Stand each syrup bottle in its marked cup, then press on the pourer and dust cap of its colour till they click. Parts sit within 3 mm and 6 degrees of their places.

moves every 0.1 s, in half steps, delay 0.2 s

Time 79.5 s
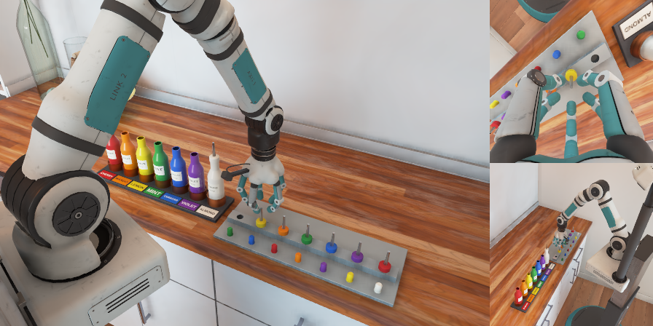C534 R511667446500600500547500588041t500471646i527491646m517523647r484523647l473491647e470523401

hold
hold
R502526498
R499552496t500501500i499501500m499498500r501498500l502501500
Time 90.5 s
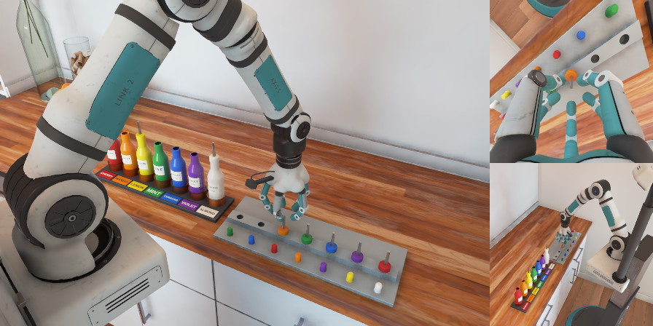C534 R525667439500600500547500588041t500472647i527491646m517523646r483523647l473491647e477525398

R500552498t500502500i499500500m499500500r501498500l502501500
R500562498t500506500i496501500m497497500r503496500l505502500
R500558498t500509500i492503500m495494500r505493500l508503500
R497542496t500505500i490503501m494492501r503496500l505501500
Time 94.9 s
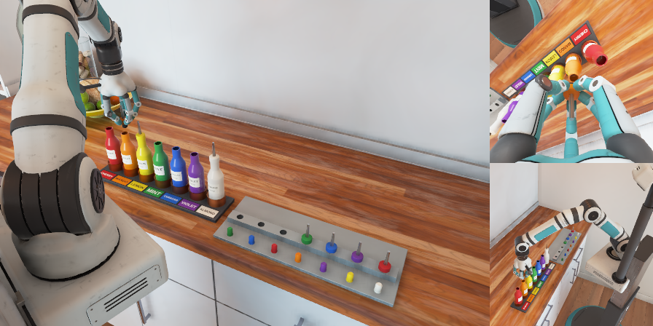C534 R407641514500600499547500588021t500482646i517495646m511515646r489515646l482494646e421530424

R499498496
hold
hold
R499502496
R499506496
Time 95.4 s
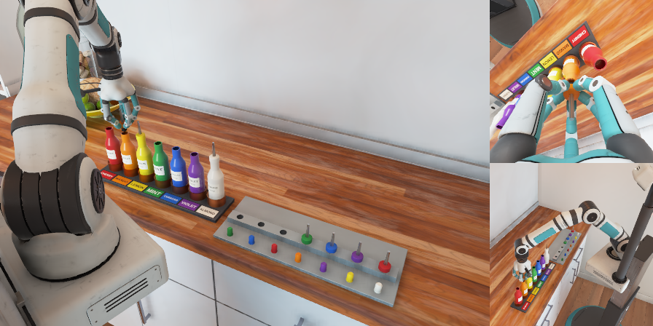C534 R406644515500600500547500588021t500482646i517495646m511515646r489515646l482494646e421532426

R499516496
R501524496
R501528496
R499530496
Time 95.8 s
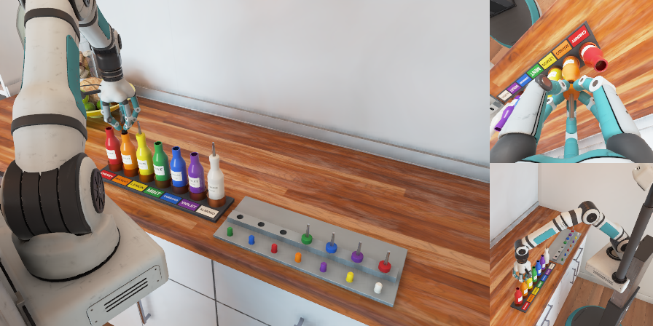C534 R406646515500600500547500588021t500482646i517495646m511515646r489515646l482494646e420533426

R499530496
R501536496
R501536496t500519488i473509481m484478481l527509481
R501532496m483477481r517477481
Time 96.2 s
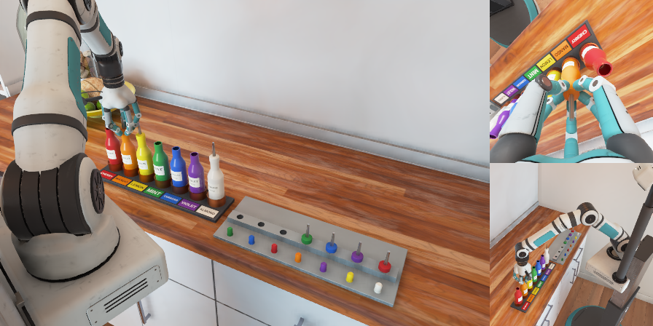C534 R406650515500600501547499588021t500482645i517494646m511515645r489515645l482494646e420535428

R501520496i473509481
R501504496
R501488496
R501476496
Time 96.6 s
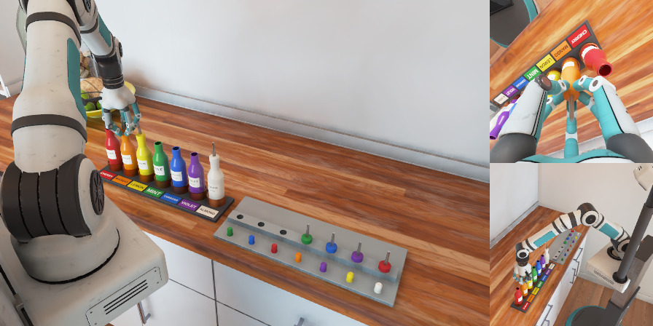C534 R405650515500600501547499588020t500482645i517495645m511515645r489515645l482494645e420535428

R503472495
hold
R501492496
R500494498
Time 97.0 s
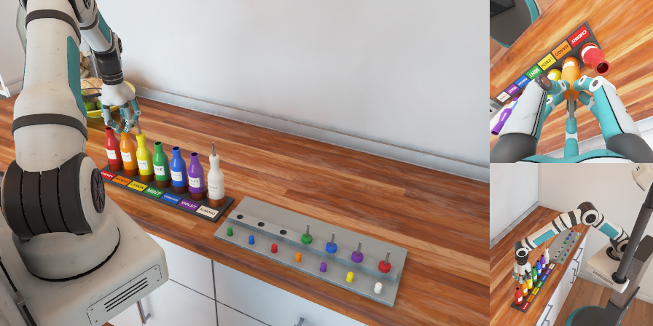C534 R406647515500600500547500588021t500482645i517495646m511515645r489515645l482494645e420534427

hold
hold
R499508496
R499520496t500515491i478507486m487482486r513481486l522507486
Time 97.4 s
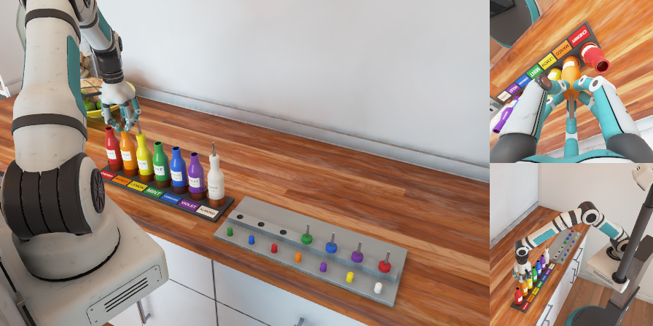C534 R406647515500600500547500588021t500482645i517495646m511515645r489515645l482494645e421533427

R499518496t500505497i492503496m495493496r505493496l508502496
R499506496t500499500i501500500m500500501r500501500l499500500
Rm500501500
Rr500501500
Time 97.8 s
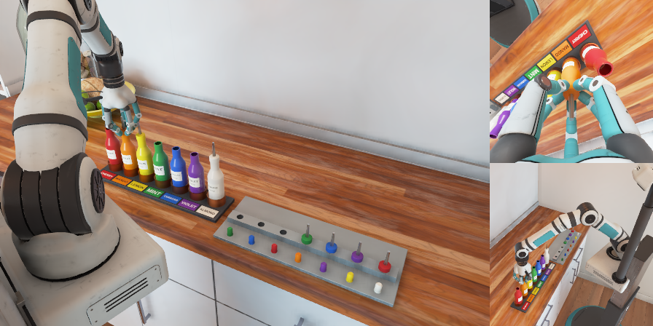C534 R406650515500600500547500588023t500481646i518494646m512515646r489516646l481494646e420535428

Rt500500499i500500499m500501499r500500499l500500499
Rt500498499i502499499m501502499r499502499l498499499
Rt500493500i508498500m504506500r496505500l493498500
R502490498t500492501i509497501m505506501r495506501l492497501
R501466496t500494501i506498501m503505501r496504501l495498501
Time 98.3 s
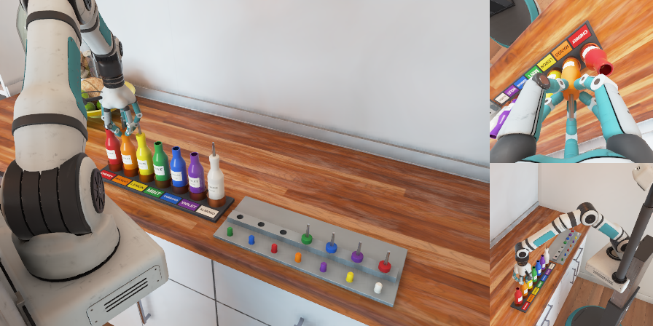C534 R406650515500600500547500588027t500479645i520493645m513517645r487518645l479493645e420535428

R503440493
R509418491
R522414485
R538428472
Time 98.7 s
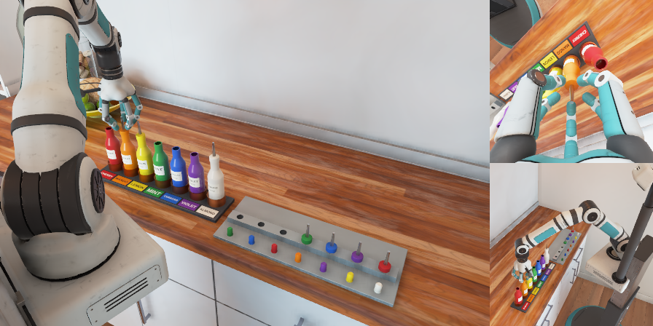C534 R406641514500600500547500588040t500472646i527491646m516523646r483523646l473491646e421532425

R557452461
R576476453
R585494445
R589500443
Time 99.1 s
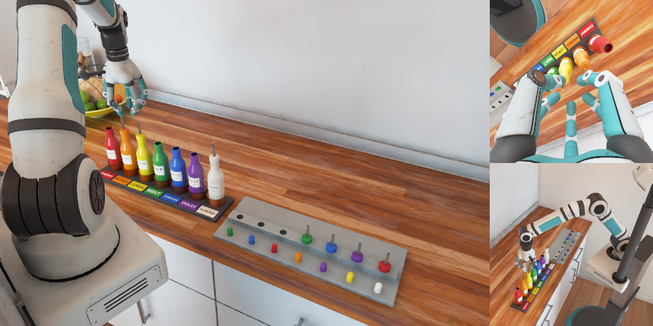C534 R416628508500600501547500588040t500472646i527491646m516523646r483523646l473491646e425523416

R591502442
R591502442
R588504441
R589502443
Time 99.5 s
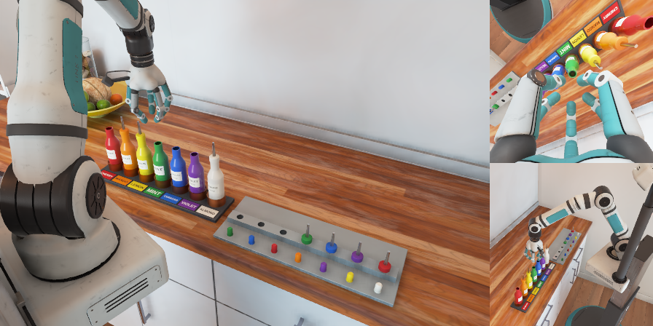C534 R436628496499600500547500588040t500472646i527491646m516523646r483523646l473491646e432516408

R591502442
R591504442
R589504443
R589502443
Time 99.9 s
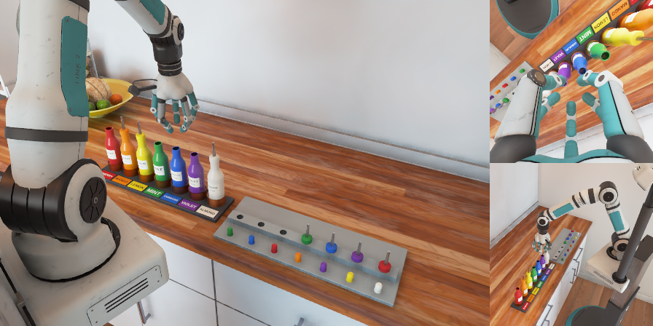C534 R456629483499600500547500588040t500472646i527491646m516523646r483523646l473491646e439512400

R589504443
R589510443
R587520443
R585528445
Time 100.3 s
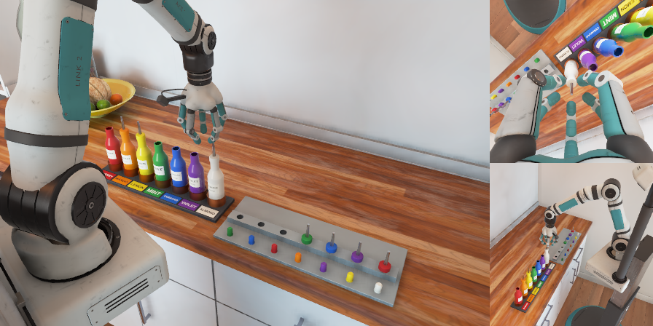C534 R475631471499600500547500588040t500472646i527491646m516523646r483523646l473491646e444510394

R583536446
R583540447
R581544448
R579544448
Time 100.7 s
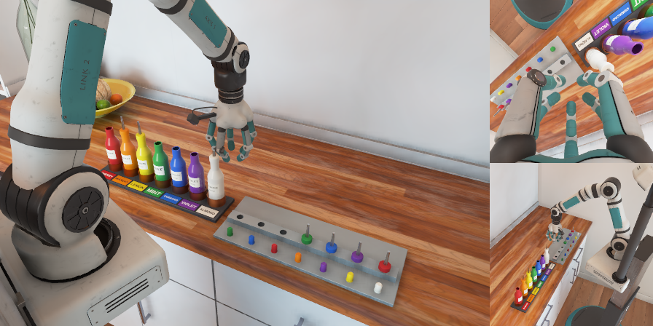C534 R494638459499600500547500588040t500472646i527491646m516523646r483523646l473491646e451511392

R579544448
R581542446
R581542448
R581544448
